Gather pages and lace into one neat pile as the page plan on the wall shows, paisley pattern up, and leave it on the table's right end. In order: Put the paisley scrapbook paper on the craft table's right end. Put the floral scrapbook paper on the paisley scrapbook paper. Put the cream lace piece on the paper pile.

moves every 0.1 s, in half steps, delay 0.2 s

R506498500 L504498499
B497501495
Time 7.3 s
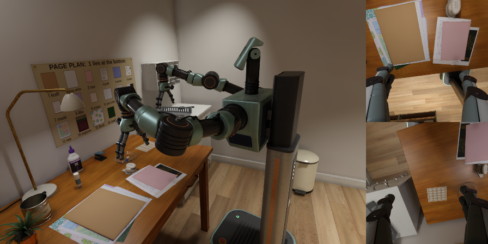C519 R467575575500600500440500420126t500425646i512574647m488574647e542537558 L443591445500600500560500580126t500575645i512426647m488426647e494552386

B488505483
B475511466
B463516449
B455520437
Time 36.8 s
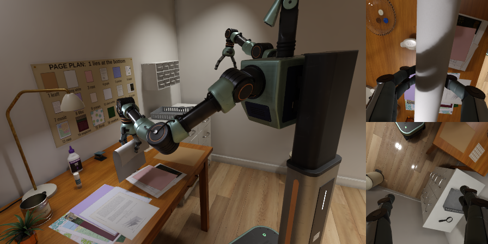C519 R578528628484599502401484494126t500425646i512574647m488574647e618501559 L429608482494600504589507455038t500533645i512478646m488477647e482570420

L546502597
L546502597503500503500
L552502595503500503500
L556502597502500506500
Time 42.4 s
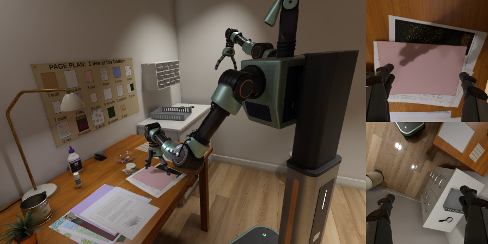C519 R578528628484599502401484494126t500425646i512574647m488574647e618501559 L457647486500600500584500446126t500575646i512426646m488426647e502591421

L500522494
L500510497
hold
hold
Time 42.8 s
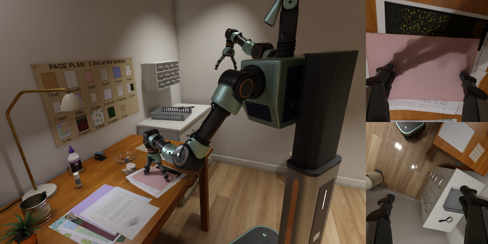C519 R578528628484599502401484494126t500425646i512574647m488574647e618501559 L455653484500600500584500446126t500576645i512426646m488426647e503592420

hold
L509502492
L518502487
L524502482
L527502479m500501500
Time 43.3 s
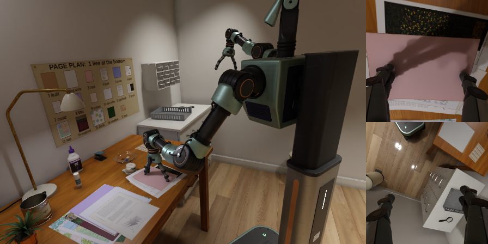C519 R578528628484599502401484494126t500425646i512574647m488574647e618501559 L456653484500600500584500446126t500575645i512426646m488426647e503592419

L524504482
L518504487
L512502492m500501500
hold
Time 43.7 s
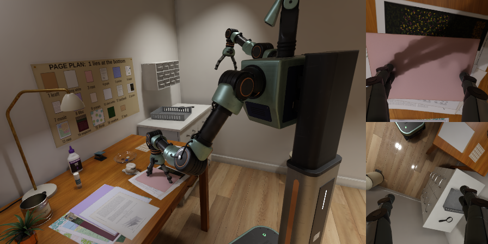C519 R578528628484599502401484494126t500425646i512574647m488574647e618501559 L460653481500600500584500446126t500575645i512426646m488426646e504592414

L503502497t500499500
hold
Lt500497500i500503500m500504500
L502502496500500500500t500489500i500512500m500512500
L502504496t500487501i500513501m500513501
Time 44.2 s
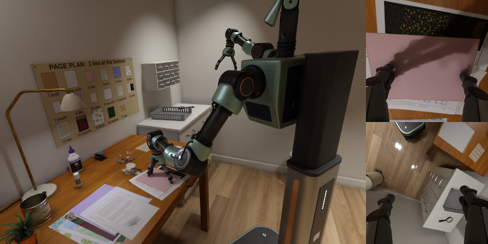C519 R578528628484599502401484494126t500425646i512574647m488574647e618501559 L461653480500600500584500446126t500575645i512426646m488426646e504591413

Lt500487501i500513501m500513501
L502504499t500490501i500513501m500514501
L502504499t500490501i500513501m500513501
Lt500491500i500513500m500513500
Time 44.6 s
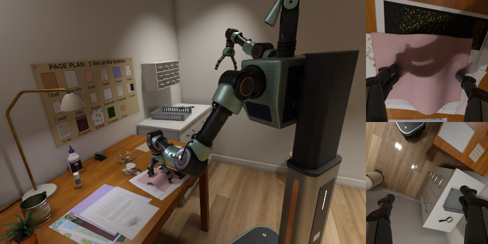C519 R579528628484599502401484494126t500425646i512574647m488574647e618501559 L461653480500600500584500446112t500566645i512437646m488437646e504591413

Lt500491500i500513500m500513500
L503504497t500491500i500513500m500513500
L503502497t500491501i500513501m500514501
L503500497t500491501i500513501m500514501
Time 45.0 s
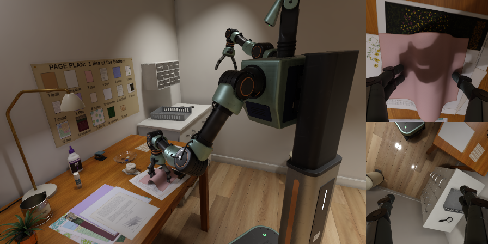C519 R578528628484599502401484494126t500425646i512574647m488574647e618501559 L461653480500600500584501446093t500558645i512448646m488448646e504591413

L505496496t500491500i500513500m500513500
L505494496t500491500i500512500m500512500
L503488497t500491500i500505500m500505500
L502482499t500491500i500505500m500505500
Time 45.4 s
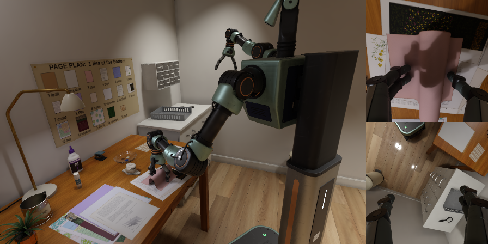C519 R578528628484599502401484494126t500425646i512574647m488574647e618501559 L461653480500600500584500446069t500548646i512462647m488462647e504591413

L502478499t500490500
L503474500t500499500
L504464505t500496499i500506499m500506499
L505452509t500493499i500509499m500509499
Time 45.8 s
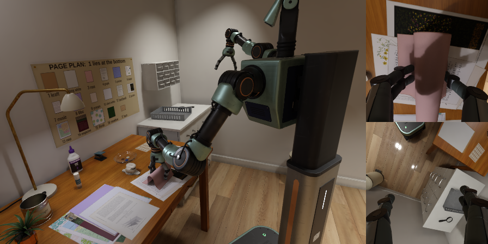C519 R578528628484599502401484494126t500425646i512574647m488574647e618501559 L461649480500600500584500446053t500537646i512468647m488468647e503590412

L508440512t500491499i500508499m500508499
L510432515t500492499i500507499m500507499
L509438513i500505500m500505500
L508446512t500498500
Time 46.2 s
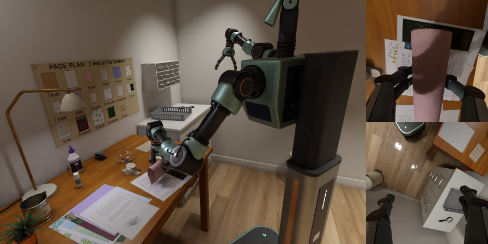C519 R578528628484599502401484494126t500425646i512574647m488574647e618501559 L462639482500600500584500446038t500531645i512476646m488476646e500588412

L505462506t500500501
L505474503
L504486502
hold
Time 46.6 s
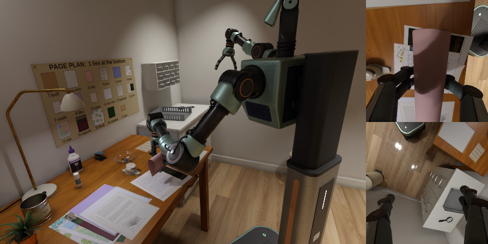C519 R578528628484599502401484494126t500425646i512574647m488574647e618501559 L463630484500600500584500446031t500528645i512479646m488480646e497586413

hold
Lt500501500i500500501m500500501
hold
hold
Lm500501500
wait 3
L505500512
L509500529501500502500
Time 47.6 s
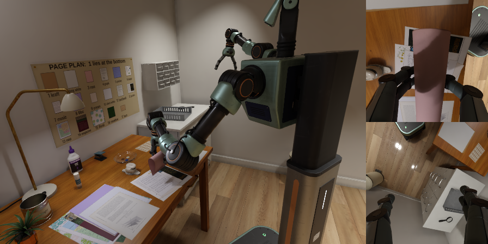C519 R578528628484599502401484494126t500425646i512574647m488574647e618501559 L463629485500600500584500446032t500529645i512479647m488480647e497586414

L514500556501498504500
L516500578504496507500
L519502597504494507500
L520502601504496507500
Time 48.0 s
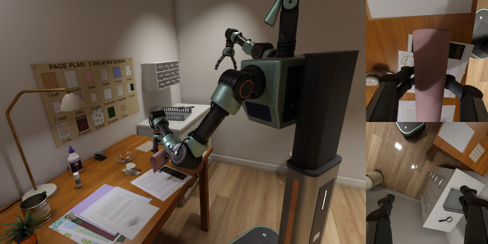C519 R578528628484599502401484494126t500425646i512574647m488574647e618501559 L465629493498600501585502447032t500529645i512479647m488480647e500590422

L523502607505496509500
L521504605505494509500
L521504605505494509500
L520502604505496509500
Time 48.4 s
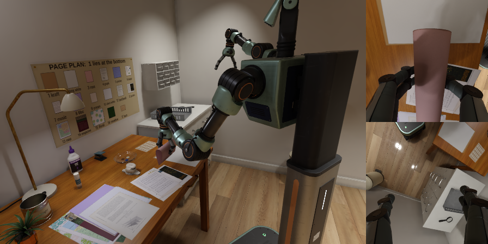C519 R578528628484599502401484494126t500425646i512574647m488574647e618501559 L468630514493600503586508450032t500529645i512479647m488480647e511596444

L520502607505496509500
L520504604505494509500
L526512599505494506500
L531524586503496503500
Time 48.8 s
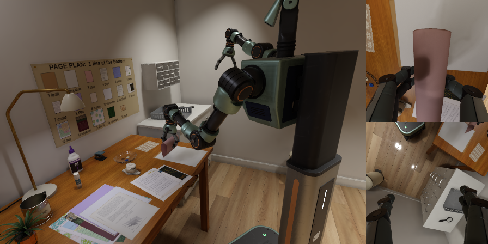C519 R578528628484599502401484494126t500425646i512574647m488574647e618501559 L472632536488599506587514453032t500529645i512479647m488480647e520592464

L540542547498498494500
L546558508494498487500
L541558483494498484500
L534548481494500484500
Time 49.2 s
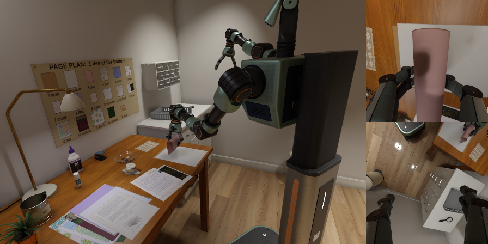C519 R578528628484599502401484494126t500425646i512574647m488574647e618501559 L479638551488599505589512456032t500529645i512479647m488480647e524585478

L521532485495500488500
L512518492498500491500
L506508495499500496500
hold
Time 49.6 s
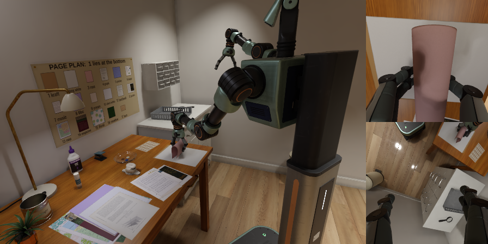C519 R578528628484599502401484494126t500425646i512574647m488574647e618501559 L486648548498600501590502456032t500529645i512479647m488480647e525586478

hold
hold
hold
hold
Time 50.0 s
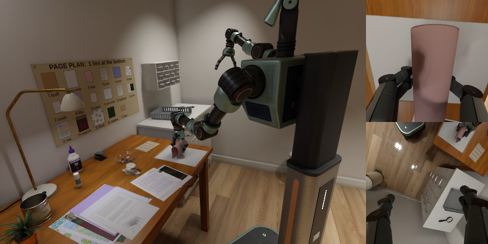C519 R578528628484599502401484494126t500425646i512574647m488574647e618501559 L486648548499600500590501456032t500529645i512479647m488480647e525586478

hold
hold
hold
hold
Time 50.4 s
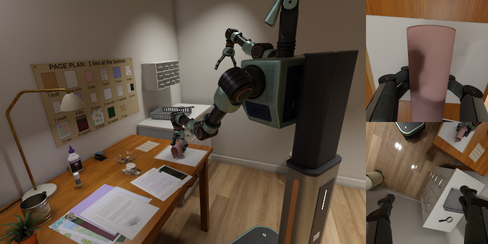C519 R578528628484599502401484494126t500425646i512574647m488574647e618501559 L486648548499600500590501456032t500529645i512479647m488480647e525586478

L500504497
L502510499t500509503i500490503m500489503
L502514499t500529504i500470504m500470504
L502512499t500540501i500453501m500452501
L500502497t500536497i500462498m500461498
L500490497t500520496i500474495m500473495
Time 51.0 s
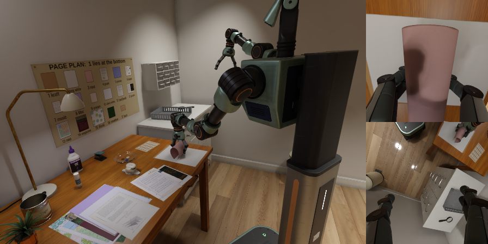C519 R578528628484599502401484494126t500425646i512574647m488574647e618501559 L486650548499600500590501456054t500540648i512468650m488469650e525585478

L500476497
L500466494
L492462478
L481466456
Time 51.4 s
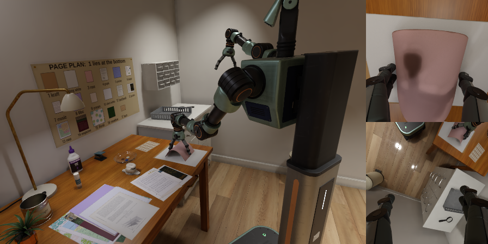C519 R578528628484599502401484494126t500425646i512574647m488574647e618501559 L486649548499600500590501456126t500574646i512428647m488428647e525586478

L467466431
L456460411499500498500
L448464399499502498500
L449476397
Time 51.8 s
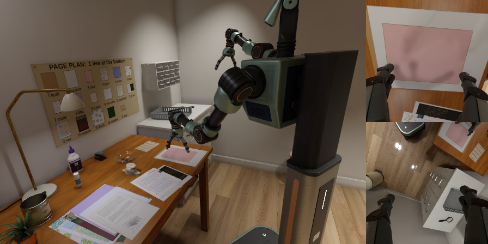C519 R578528628484599502401484494126t500425646i512574647m488574647e618501559 L482642541499600500590501456126t500575646i512427647m488426647e524590471

L448488392
L449496394
L446500391500502500500
L449502394
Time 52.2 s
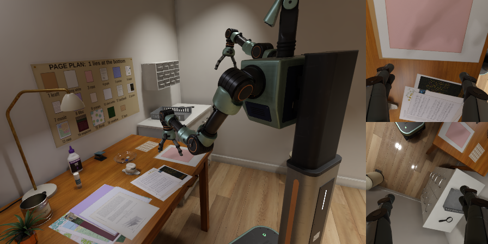C519 R578528628484599502401484494126t500425646i512574647m488574647e618501559 L472637520500600500589500455126t500575646i512426647m488426647e515595454

L448502392
L447500395
L447500395
L448500392500502500500
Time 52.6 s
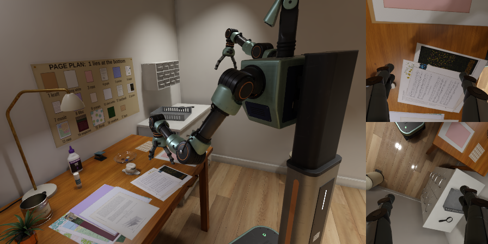C519 R578528628484599502401484494126t500425646i512574647m488574647e618501559 L461638497500600500589501454126t500575646i512426647m488426647e504593431

L448500392
L446500391
L447500395
L446500396
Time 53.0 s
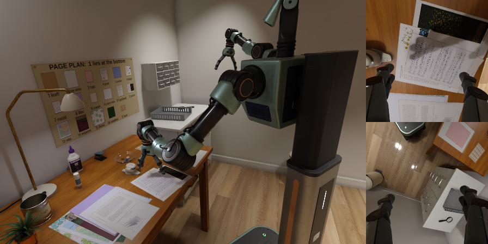C519 R578528628484599502401484494126t500425646i512574647m488574647e618501559 L449638476500600500588501453126t500575646i512426647m488426647e493581408

L443500396500502500500
L444500400
L444500400
L447504401
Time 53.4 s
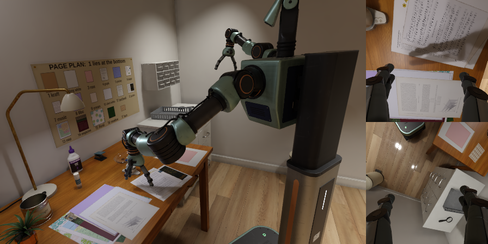C519 R578528628484599502401484494126t500425646i512574647m488574647e618501559 L438639454500600500588500453126t500575646i512426647m488426647e486561393

L458520410
L472538421
L489550444
L497550466498502501500
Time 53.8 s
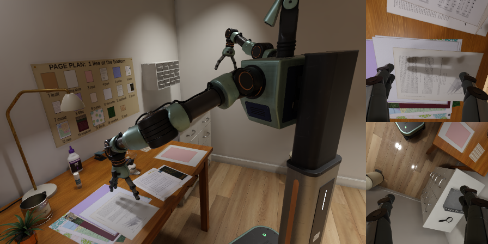C519 R578528628484599502401484494126t500425646i512574647m488574647e618501559 L426641434500600500588500452126t500575646i512426647m488426647e482548389

L500540482
L502524490
L503510495
hold
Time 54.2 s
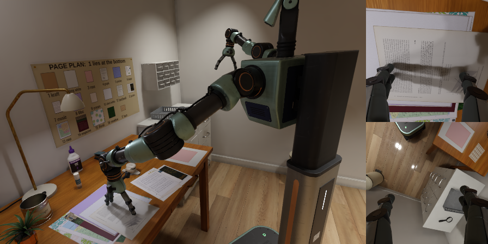C519 R578528627484599502401484494126t500425646i512574647m488574647e618501559 L424652426500600500588500452126t500575646i512426647m488426647e486557389

hold
hold
L502500499t500496500i500504500m500505500
Lt500488500i500512500m500512500
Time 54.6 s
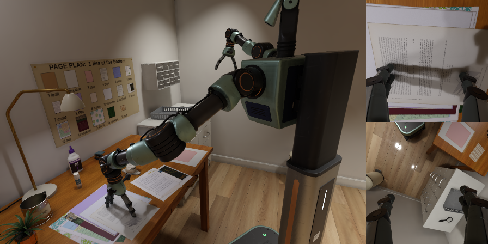C519 R578528628484599502401484494126t500425646i512574647m488574647e618501559 L424653425499600500587500451126t500575646i512426647m488426646e486559389

Li500513500m500513500
Lt500488500i500513500m500513500
Lt500490500i500513500m500513500
Li500513500m500513500
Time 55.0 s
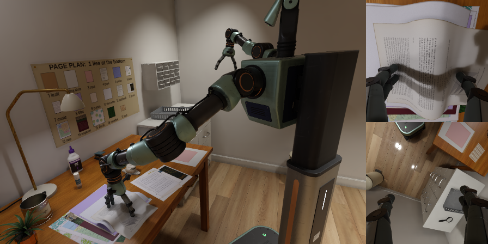C519 R578528628484599502401484494126t500425646i512574647m488574647e618501559 L424653425499600500587501452113t500567645i512436646m488436646e486559390

Lt500492501i500514501m500514501
Lt500492501i500514501m500514501
L504496499t500491501i500513501m500514501
L506494498t500490500i500512500m500512500
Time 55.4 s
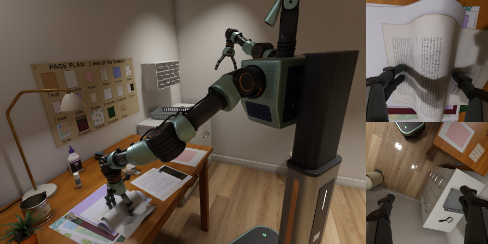C519 R578528628484599502401484494126t500425646i512574647m488574647e618501559 L424653425499600500587501451094t500559645i512448646m488449646e486559390

L504488499t500490500i500512500m500512500
L504482499t500491500i500512500m500512500
L502474499t500491500i500511500m500510500
L500468500t500491500i500505500m500505500
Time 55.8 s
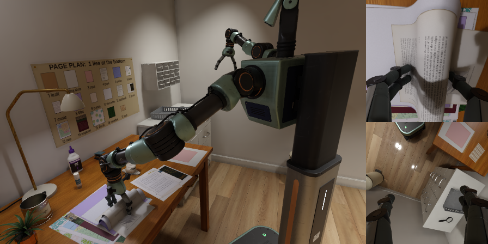C519 R578528628484599502401484494126t500425646i512574647m488574647e618501559 L424652425499600500588501452069t500549646i512462647m488462647e486558389

L496458511t500490500i500504500m500504500
L488448520t500488500m500502500
L476428534t500498499i500504499m500503499
L470414542t500499499i500506499m500506499
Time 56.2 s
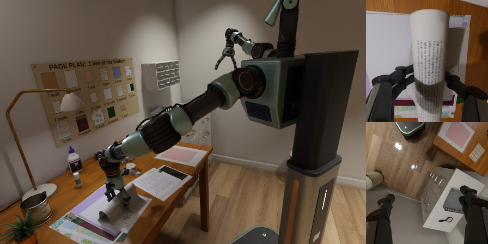C519 R578528628484599502401484494126t500425646i512574647m488574647e618501559 L423645427499600500588500452050t500537646i512470647m488470647e484551388

L470410542t500499499i500506499m500506499
L474418538t500498500i500504500
L479430531
L484444524t500498500i500502500m500502500
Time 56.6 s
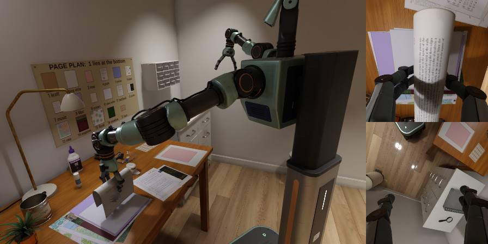C519 R578528628484599502401484494126t500425646i512574647m488574647e618501559 L416629435499600500588500452041t500534645i512476646m488475646e480546391

L490462516m500502500
L495474510
L500486503
hold
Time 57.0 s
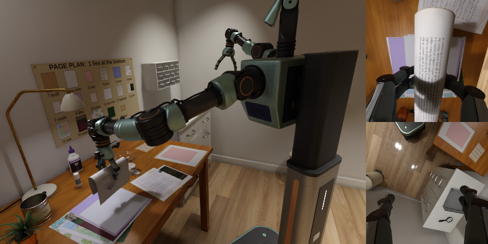C519 R578528628484599502401484494126t500425646i512574647m488574647e618501559 L413619440500600500588500452037t500532645i512478646m488478646e479548395

hold
L504498499t500501501m500500501
hold
hold
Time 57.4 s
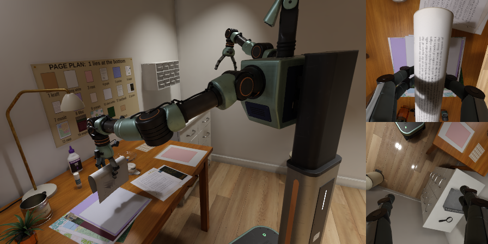C519 R578528628484599502401484494126t500425646i512574647m488574647e618501559 L412618440500600500588500452037t500532645i512478646m488478646e478549396

hold
L512498511t500499500
L521498527501500502500
L533498551
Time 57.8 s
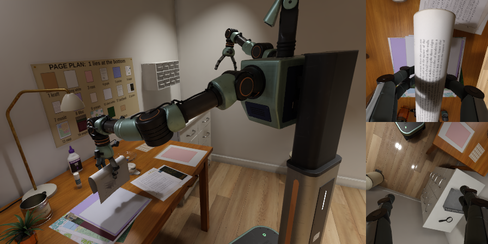C519 R578528628484599502401484494126t500425646i512574647m488574647e618501559 L412618440499600500588500452038t500533646i512478646m488478647e478549396

L542500572503498503500m500501500
L553500587503498503500i500501501
L554500591501500504500
L556500594502500506500
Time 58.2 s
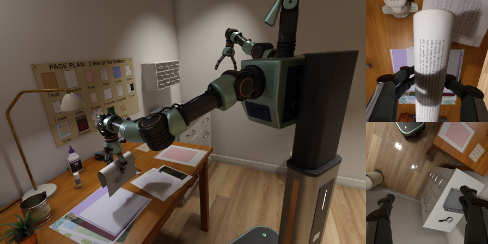C519 R578528628484599502401484494126t500425646i512574647m488574647e618501559 L419618453498600501588502452037t500532646i512478646m488478647e479553398

L556500597504498505500t500499500i500501500m500501500
L556500594503498503500
L556500594503500503500i500501500
L556502594502500506500
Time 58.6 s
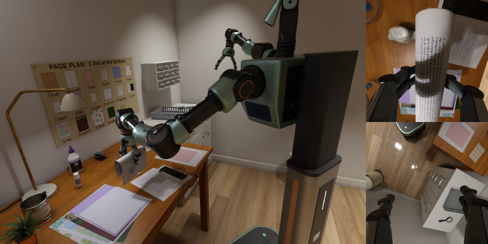C519 R578528628484599502401484494126t500425646i512574647m488574647e618501559 L430619472495600503588506453036t500532646i512479647m488479647e482566407

L556502594t500499500i500501500m500501500
L558502595503498503500i500501500
L556500597503498503500
L555500595502500506500t500499500i500501500m500501500
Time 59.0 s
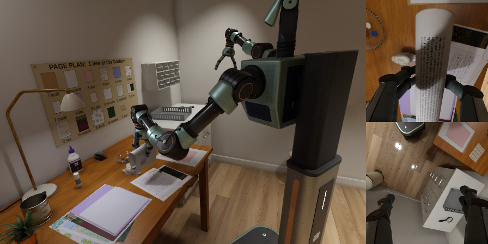C519 R578528628484599502401484494126t500425646i512574647m488574647e618501559 L441620492492600504588509453034t500531646i512480647m488480647e489580424

L555502595502500506500
L556502594i500501500
L558502595503500503500t500499500m500501500
L556500594502500506500i500501500
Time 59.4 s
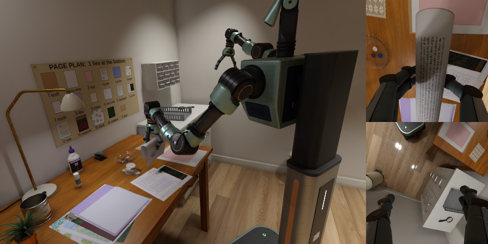C519 R578528628484599502401484494126t500425646i512574647m488574647e618501559 L452620512489599505588512454033t500530646i512480647m488481646e499588444

L553502594502498506500
L555500595504498505500i500501500
L555502592504498505500t500499500m500501500
L558506590
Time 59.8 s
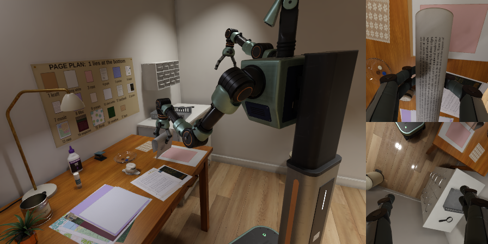C519 R578528628484599502401484494126t500425646i512574647m488574647e618501559 L463621532486599507588515455031t500530646i512481647m488481646e511589463

L560514580i500501500
L566536546499500496500
L569560507495500491500t500499500m500501500
L566574478494500487500i500501500
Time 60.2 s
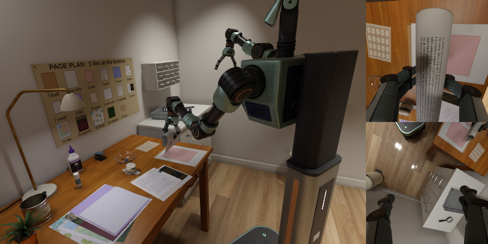C519 R578528628484599502401484494126t500425646i512574647m488574647e618501559 L475623550485599507588517456030t500529646i512482647m488482646e521584477

L555570472493500485500
L546562474493500485500
L536550480495500488500t500499500i500501500m500501500
L524536488498500491500
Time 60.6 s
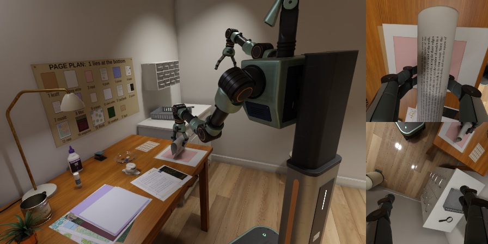C519 R578528628484599502401484494126t500425646i512574647m488574647e618501559 L488638547494600502589506455028t500528646i512483647m488483646e529588476

L515524490498500494500
L506508495i500501500
Lt500499500
Lm500501500
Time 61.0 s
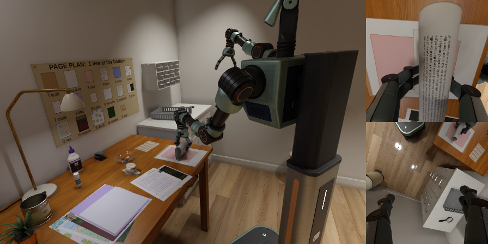C519 R578528628484599502401484494126t500425646i512574647m488574647e618501559 L492645545499600500589500455027t500528646i512484647m488484646e530590474

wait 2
L500498497t500499500i500501500
hold
L499498496
Lm500501500
hold
Li500501500
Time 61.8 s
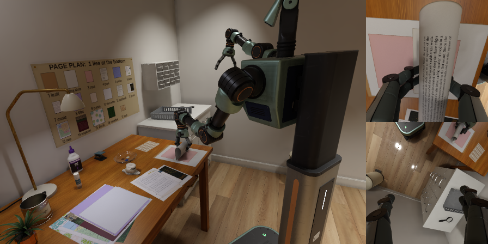C519 R578528628484599502401484494126t500425646i512574647m488574647e618501559 L492645545499600500589500455024t500526646i512485647m488485646e530590474

Lt500499500
hold
hold
L503490497499500496500m500501500
